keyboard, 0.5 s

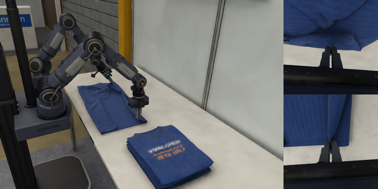R -2 682 1104, 0 100 0, 88 0 48, 5. L -209 665 1557, 44 86 25, -48 0 88, 4. Base. Camera 733, 1 44 90, 100 -3 0

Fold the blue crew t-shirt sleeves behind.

R> a4 f7 s1 L> a1 f8 s1 k5 j8 x1
